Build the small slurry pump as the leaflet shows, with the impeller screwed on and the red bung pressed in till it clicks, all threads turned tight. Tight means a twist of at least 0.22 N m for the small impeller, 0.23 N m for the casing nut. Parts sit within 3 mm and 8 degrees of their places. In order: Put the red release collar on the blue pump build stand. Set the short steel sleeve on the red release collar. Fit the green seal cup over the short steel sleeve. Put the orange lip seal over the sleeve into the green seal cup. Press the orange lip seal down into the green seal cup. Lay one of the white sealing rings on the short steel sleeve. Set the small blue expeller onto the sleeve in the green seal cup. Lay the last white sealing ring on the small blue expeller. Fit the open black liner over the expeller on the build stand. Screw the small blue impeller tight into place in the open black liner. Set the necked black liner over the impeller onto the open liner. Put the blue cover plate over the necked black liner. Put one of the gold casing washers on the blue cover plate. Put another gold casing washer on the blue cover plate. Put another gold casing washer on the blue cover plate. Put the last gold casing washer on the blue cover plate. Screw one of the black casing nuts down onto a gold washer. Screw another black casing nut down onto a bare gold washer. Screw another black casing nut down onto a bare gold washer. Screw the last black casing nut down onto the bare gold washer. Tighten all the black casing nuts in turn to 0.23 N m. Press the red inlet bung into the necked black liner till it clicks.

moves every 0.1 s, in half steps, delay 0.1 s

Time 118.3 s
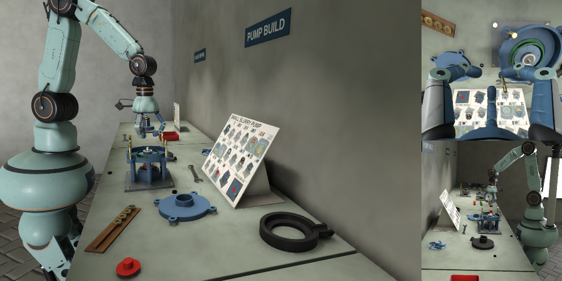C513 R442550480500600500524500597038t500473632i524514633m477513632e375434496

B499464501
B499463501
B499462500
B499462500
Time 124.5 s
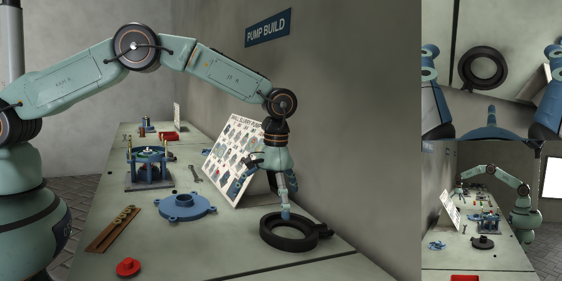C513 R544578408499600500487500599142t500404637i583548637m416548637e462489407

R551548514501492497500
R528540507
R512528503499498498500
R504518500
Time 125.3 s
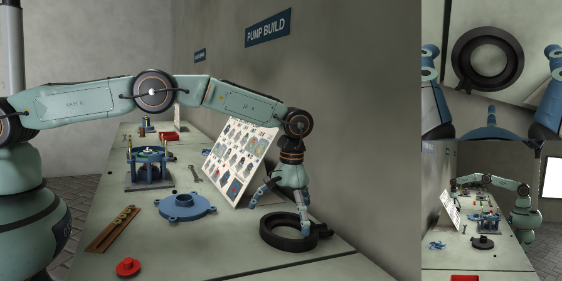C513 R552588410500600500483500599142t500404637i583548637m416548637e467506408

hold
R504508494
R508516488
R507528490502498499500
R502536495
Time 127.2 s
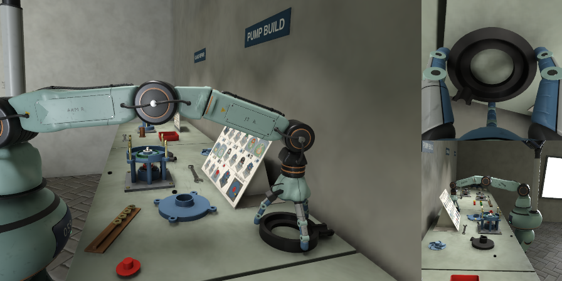C513 R553596408500600500482500598142t500417645i572542644m427543644e468512407

Rt500510503i481489507m524486508
Rt500513504i479488506
Ri480490506
Rt500513504
hold
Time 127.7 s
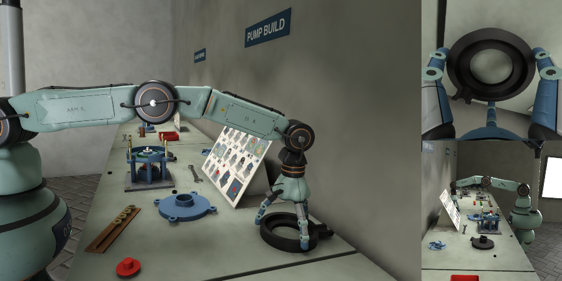C513 R553596408500600501482499598142t500417645i570540646m430540647e468512407

hold
R500496500m520489505
R500488500
R500476500
R498462501500502500500
R493444503500508500500t500513504i483491505m517490505
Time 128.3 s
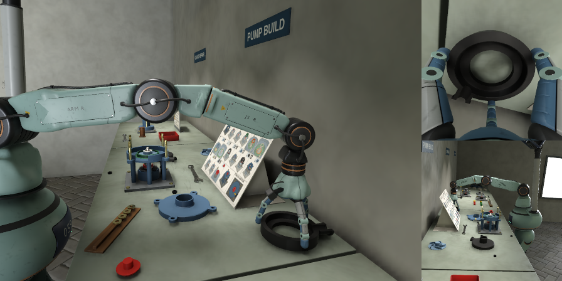C513 R553593408500600501482499598142t500417645i570539647m431539647e467509407

R487424506500514500500
R476410515500520500500
R465404525500522500500
R452412535500522500500i485490505
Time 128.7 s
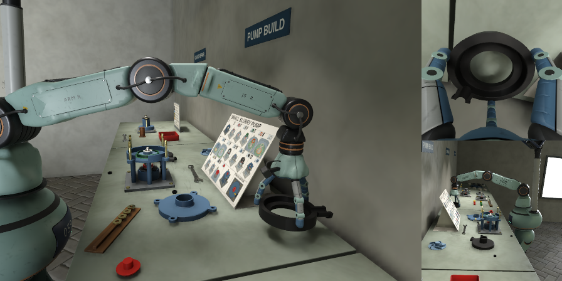C513 R550579410500600501492499600142t500418646i569539647m431539647e464497408

R443422544500524500500
R434436553501524502500
R427446561501524502500
R423460562499524503500m515490504
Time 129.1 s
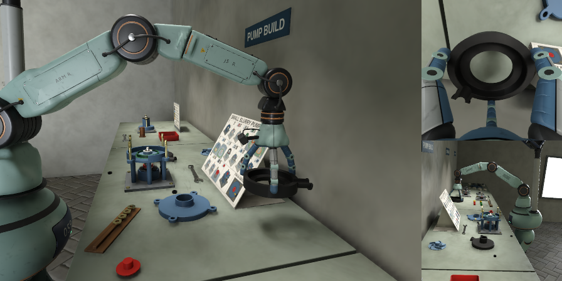C513 R536561421501600501513499599142t500418646i570538647m432538647e451470414

R422470565499524503500
R420476566501524502500
R420476566501522502500
R420476566501522502500
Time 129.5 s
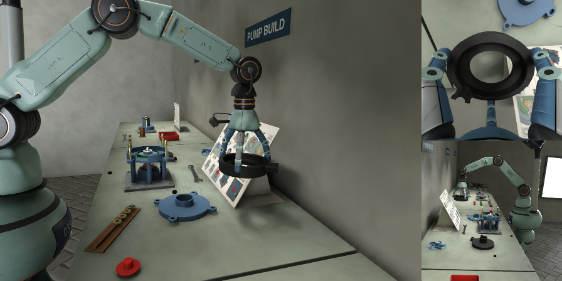C513 R519555436501600500531499595142t500418646i570538647m432538647e438457420

R421478568500524500500
R419478568500524500500
R421476568501524502500
R420476566501524502500t500514504i485490504m514491504
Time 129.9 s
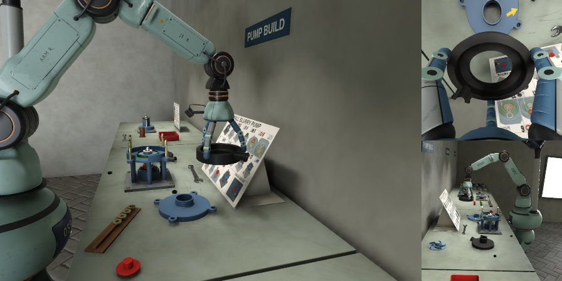C513 R502550451501600500547499588142t500418646i570538647m432538647e426448424

R420478566501524502500
R421478568501522502500
R421478568501522502500
R419476568501524502500
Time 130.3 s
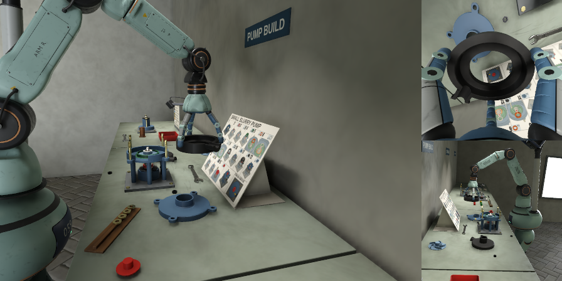C513 R484546466501600500563499578142t500418646i570538647m431537647e415443427

R419476567501524502500
R420478566501524502500
R423478567501524502500
R423478567501524502500i486490504
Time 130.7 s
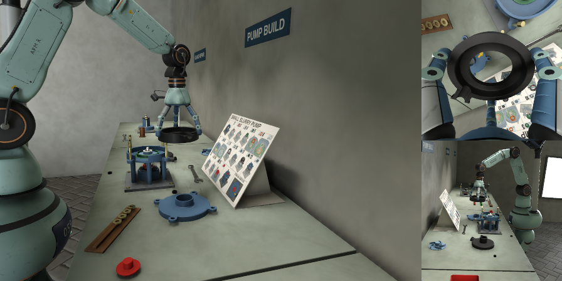C513 R469542479501600500574499567142t500418646i570538647m432537647e408440428

R420480566501524502500
R419488567500522500500
R419498568500522500500
R427520565501524502500
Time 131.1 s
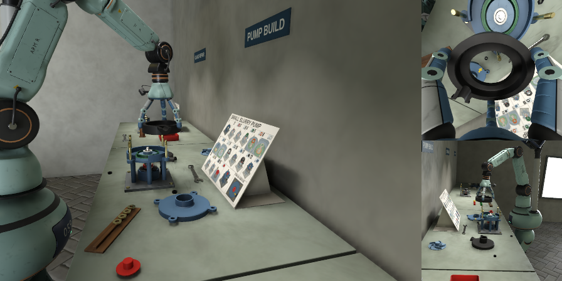C513 R449539496502600499586499550142t500418646i570538647m432537647e401439433

R435542559501524502500
R448564544501524502500
R467574529503522501500
R484568514503514501500
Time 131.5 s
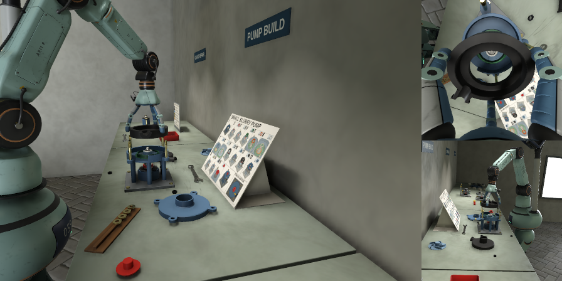C513 R436550507501600499594499534142t500418646i570538647m432537647e401442442

R494556505500508500500
R498536501500504500500t500515504m513491504
R500518500
R501506497
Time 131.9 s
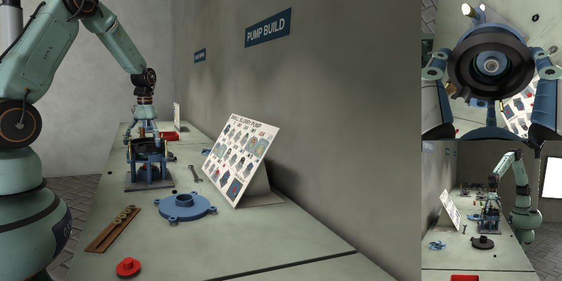C513 R435561509501600499596499528142t500419646i570538647m431537647e403445446

hold
hold
hold
hold
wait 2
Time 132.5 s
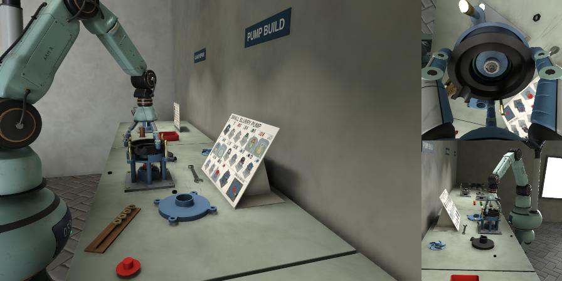C513 R435562508501600500596499528142t500419646i571538647m431537647e403445446

R500500500
R503504501
R503504501500502500500
R500502500
R499502498
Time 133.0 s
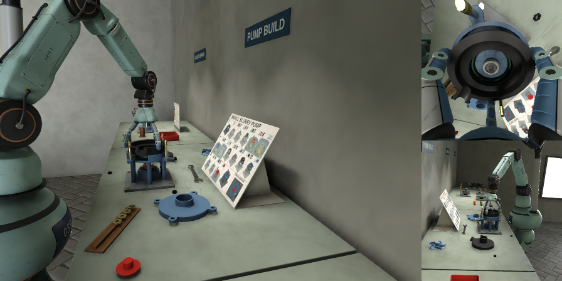C513 R435563509501600500596499527142t500419646i571539646m431538647e404446447

R499502498t501515504i485488505m514492504
R500504500
R500504500
R500504500
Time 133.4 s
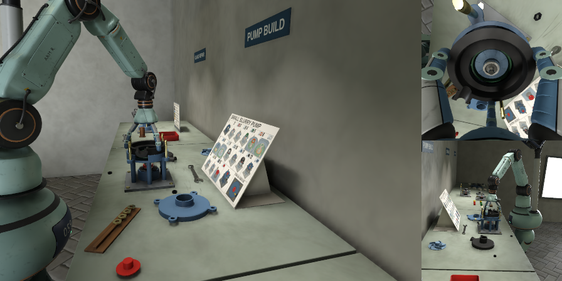C513 R435564508501600500596499527142t500418646i572539646m430539647e404446448

R500506500
R500508500
R500508500
R500504500
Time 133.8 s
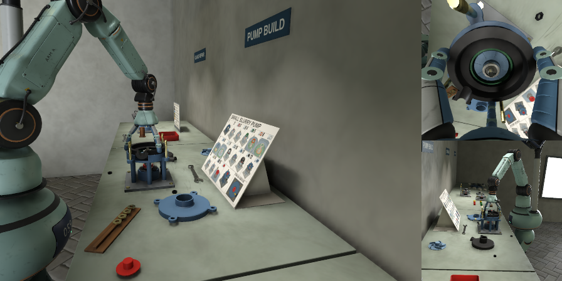C513 R435566509501600500596499527142t500417645i573539646m429541646e405447449

hold
Rt501516504i484489505m516488505
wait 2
R500500500t500508503i492495503m508494503
Rt500500501i500500501m500501500
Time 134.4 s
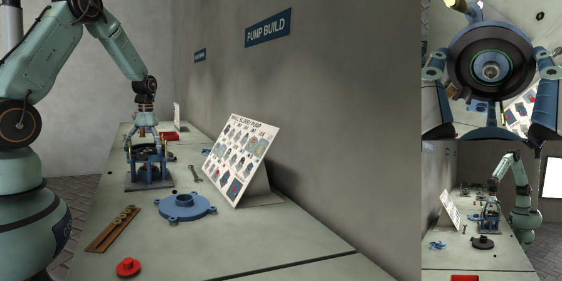C513 R435567509501600500596499527142t500417645i573539646m428541646e405447449

Rt500498500i502501500m498501500
Rt500496499i503502499m497502499
Rt500492495i507504495m493504495
Ri505504495m495503496
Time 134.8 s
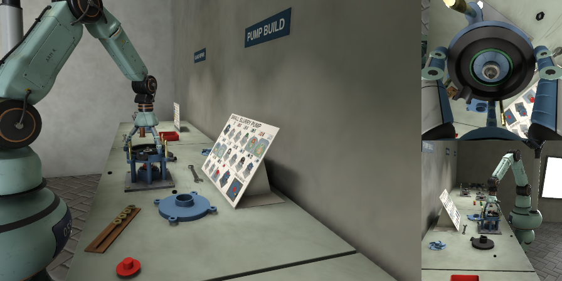C513 R435567509501600500596499527142t500412644i576542644m425543644e405447449

Rt500497497i503504497
Rt500501500i500502499m499501499
hold
hold
hold
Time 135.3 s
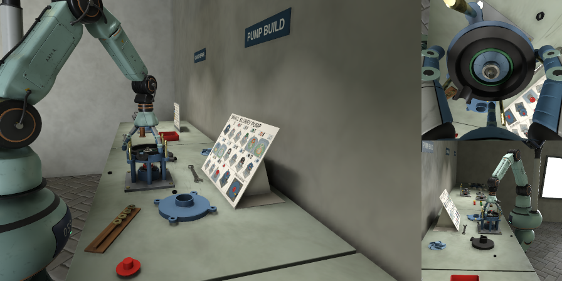C513 R435567509501600500596499527142t500409641i579545641m421545641e405447449

hold
R500496500
R500490500
R499482498
R497476495
R490474483
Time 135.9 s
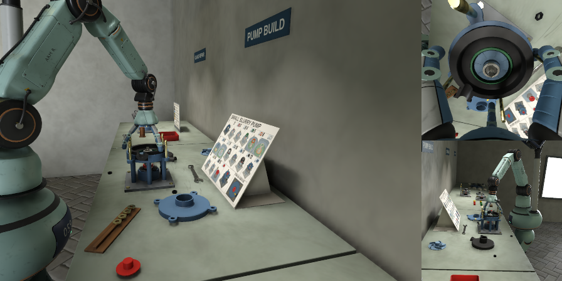C513 R435564508501600500596499527142t500409641i579545641m421545641e404446447

R478474462501500502500
R472478449
R473486451
R479492464
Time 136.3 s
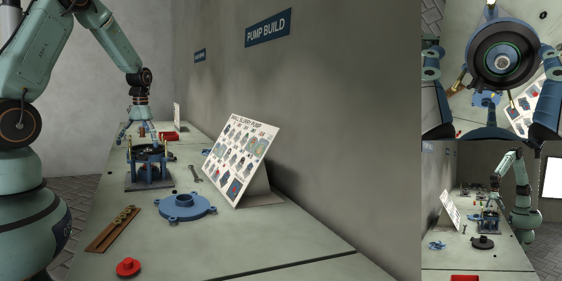C513 R431559501501600501596499527142t500409641i579545641m421545641e400441440

R487496477
R494498487
hold
hold
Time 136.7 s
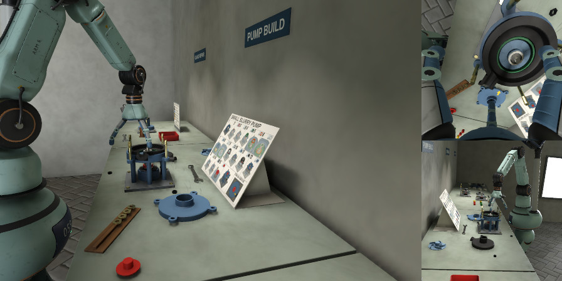C513 R428558495501600500596499527142t500409641i579545641m421545641e398439435

hold
hold
B500502500
B500504500
B500507500
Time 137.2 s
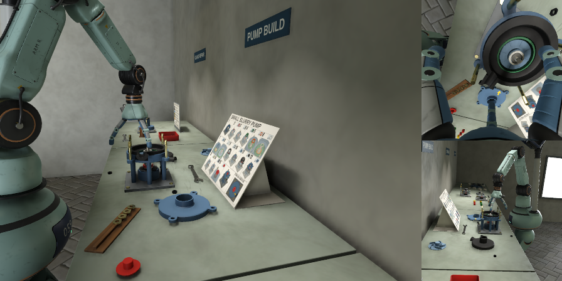C513 R428558496500600500596500527142t500409641i579545641m421545641e398439436

B500509500
B500511500
B500512500
B500514500
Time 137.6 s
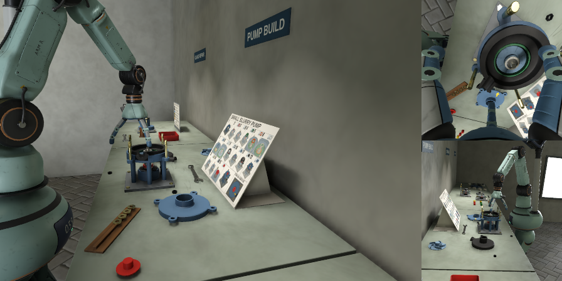C513 R426558500500600500596500527142t500409641i579545641m421545641e396439440

B500517500
B500519500
B500521500
B500522500
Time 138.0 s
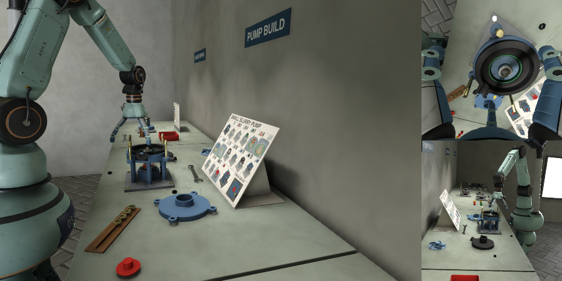C513 R424558508500600500596500527142t500409641i579545641m421545641e394439448

B500524500
B500526500
B500528500
B500529500
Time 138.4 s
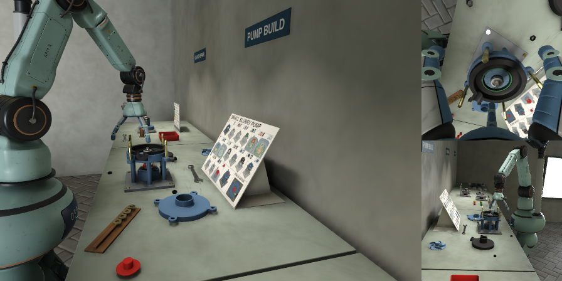C513 R421558519500600500596500527142t500409641i579545641m421545641e391439459

B500530500
B499532500
B499533500
B500534501
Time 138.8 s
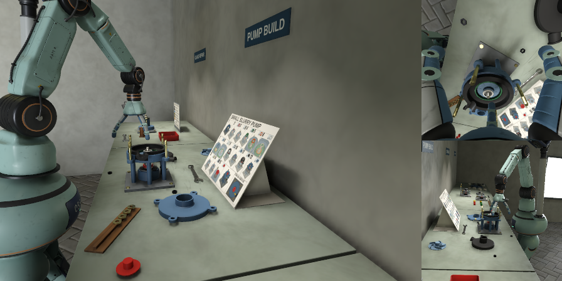C513 R418558531500600500596500527142t500409641i579545641m421545641e388439469

B500536501
B500537500
B500537500
B500537500
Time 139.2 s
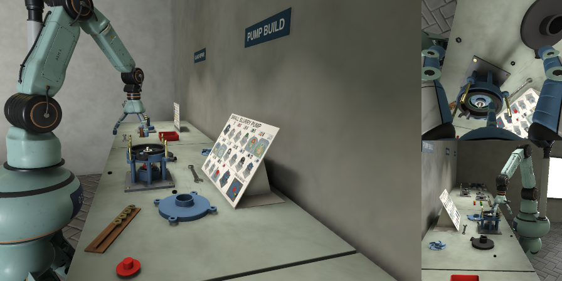C513 R412558548500600500596500528142t500409641i579545641m421545641e382439488

B500539500
B500540500
B500540500
B500540500
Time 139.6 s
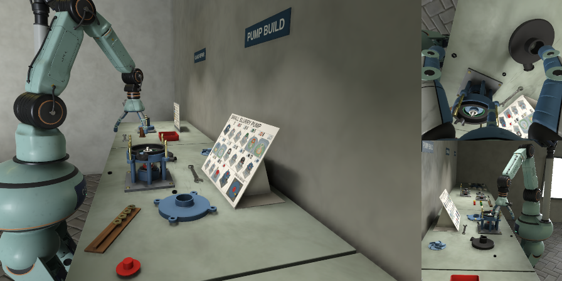C513 R407558565500600500596500528142t500409641i579545641m421545641e378439504

R499500498 B500540500
B500540500
B500540500
B500540500
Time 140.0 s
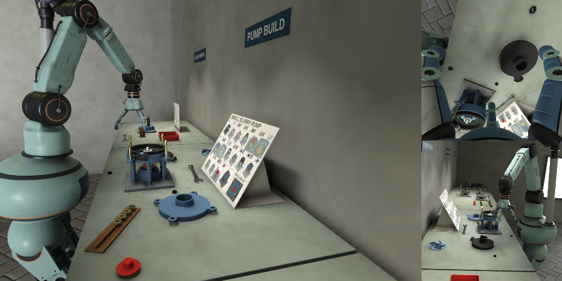C513 R402558581500600500596500528142t500409641i579545641m421545641e373439521

B500540500
B499539500
B499539500
B500539500
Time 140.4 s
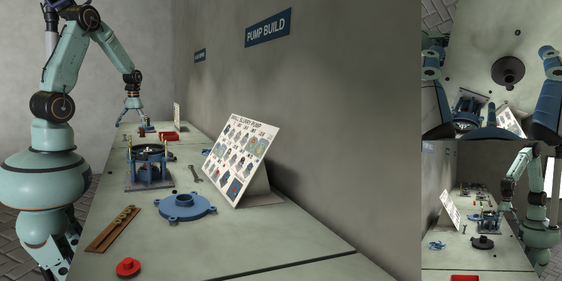C513 R397558598500600500596500528142t500409641i579545641m421545641e368439538

B500538501
B500537501
B500536500
B500535500
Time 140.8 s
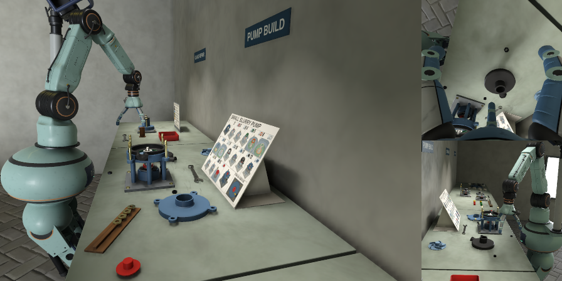C513 R393558612500600500596500528142t500409641i579545641m421545641e364439550

B500533500
B500532500
B500531500
B500530500
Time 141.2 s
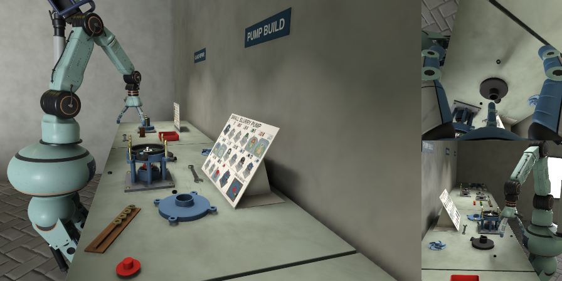C513 R389558628500600500596500528142t500409641i579545641m421545641e359439567

B500528500
B500526500
B500524500
B500523500
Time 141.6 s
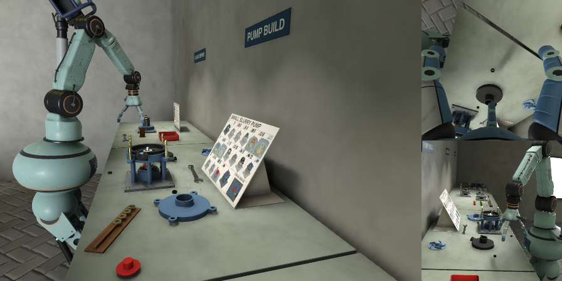C513 R385558639500600500596500528142t500409641i579545641m421545641e356439579

B500521500
B500520500
B500518500
B500516500
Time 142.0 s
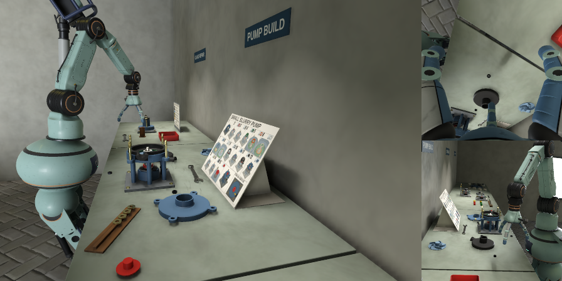C513 R383558647500600500596500528142t500409641i579545641m421545641e353439587

B500513500
B500511500
B500510500
B500507500
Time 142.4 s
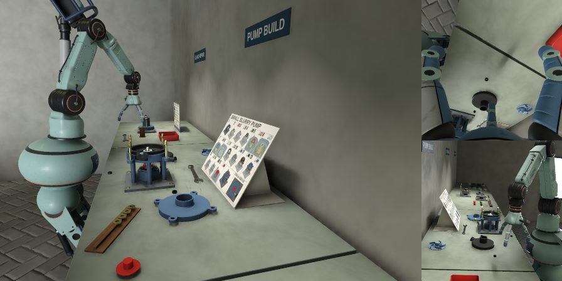C513 R381558652500600500596500528142t500409641i579545641m421545641e352439592

B500505500
B500503500
hold
hold
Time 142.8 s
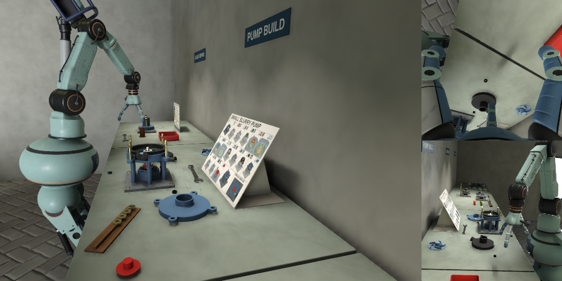C513 R381558654500600500596500528142t500409641i579545641m421545641e351439594

hold
R512502497t500508505i494497504m507496504
R525504493500498500500t500512505i490495505m510495505
R545508488500496500500m510495505
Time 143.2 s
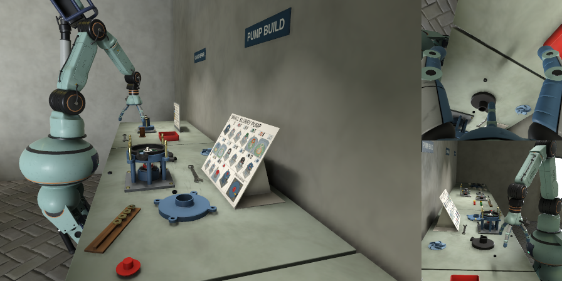C513 R384558653500600500596500528142t500415645i575543644m426543644e352439594

R564512481500494500500t500508502i491495503m507496503
R577514475500492500500i487493501m513493501
R583514475499492498500i489493500m511493500
R587514475499492498500t500504500i490494500m510494500
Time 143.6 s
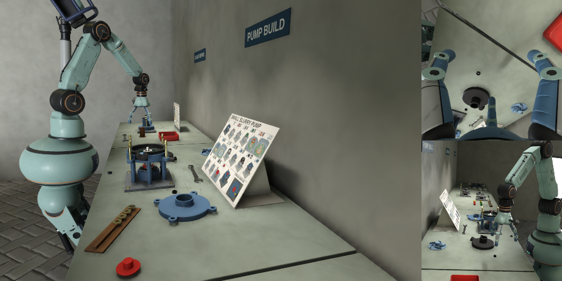C513 R399561648500600500594500533128t500424647i560535647m440535647e359442595

R587514475500492500500t500509500i490494500m510494500
R587514475500490500500t500510500i489494500m510494500
R587514475499490498500t500509500i489494500m510494500
R586514476499492498500t500508500i490494500m510494500
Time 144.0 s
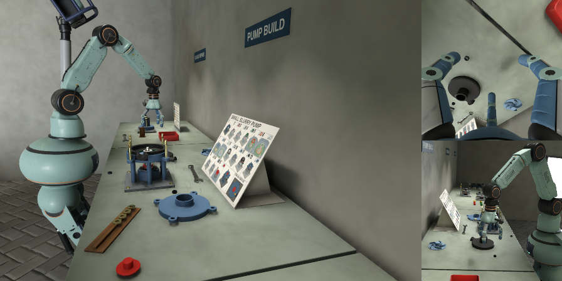C513 R418564642499600500592501540104t500434647i549528647m450529647e369446595

R586514476501492497500t500508499i490494500m510494500
R586516476501492497500t500509499i490494500m510494500
R587516473499490498500t500510500i490494500m510494500
R587514473499490498500t500510500i490494500m510494500
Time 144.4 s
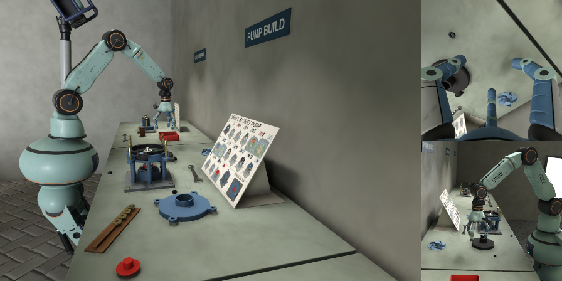C513 R437568636500600500589500546079t500444646i538522647m462522647e380453596

R587514475499492498500t500510500i490494500m511494500
R586514476499492498500t500511500i496498500m506497500
R587514475500490500500t500512500i495498500m505497500
R586514476500490500500t500512500i497498500m503498500
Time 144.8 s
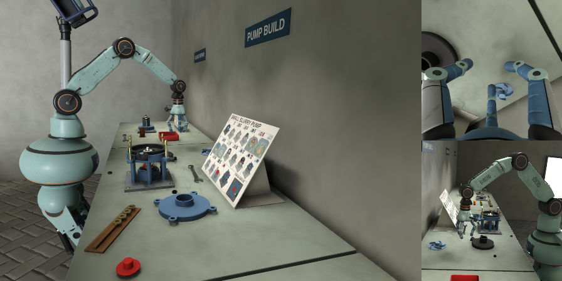C513 R456571631499600500585501552058t500458647i530517647m471517647e391462595

R585516474499492498500t500511500
R584516476501492497500t500503499i494496498m507496498
R586516476501492497500t500504500i499500500m501500500
R586520476499490498500t500504499i494497498m506497498
